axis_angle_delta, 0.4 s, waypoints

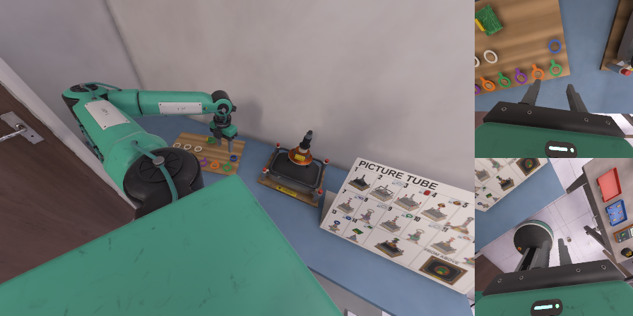R 454 -291 339, 1 0 -100, 17 -99 0, 18. L 315 548 157, 1 -1 -100, 38 -93 1, 54. Base. Head 59 47. Camera 94 69 643, 35 58 -73, 86 -52 0

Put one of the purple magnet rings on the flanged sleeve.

right position: 0.0 0.0 0.0
left position: -9.4 7.9 -9.3; rotation: 0.93 -0.06 0.37 0.2
base: 0.0 0.0 0.0
head: -0.2 0.0
